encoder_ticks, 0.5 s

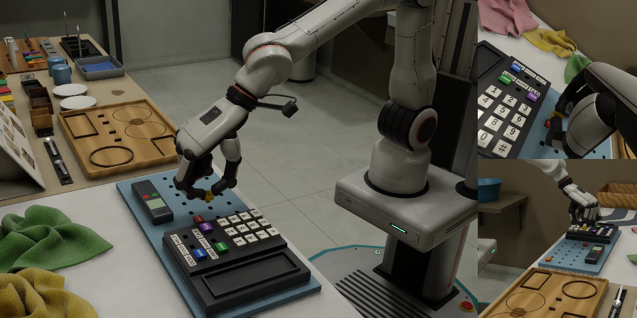R joints 5 4 107 -19 37 5, 656 -48 89, 0 0 -100, 97 -22 0, 2, tips 24 49 155, 25 83 157, 9 63 90, -14 58 81, -31 59 73. Torso joints 324. Camera 1193 679 655, -57 -67 -47, -77 64 2
2101,2097,3267,1830,2471,2105,2,24,49,155,25,83,157,9,63,90,-14,58,81,-31,59,73,324

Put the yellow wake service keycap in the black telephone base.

1994,2180,3181,1702,2504,2297,0,25,55,152,26,77,154,9,64,89,-15,61,79,-30,59,73,324
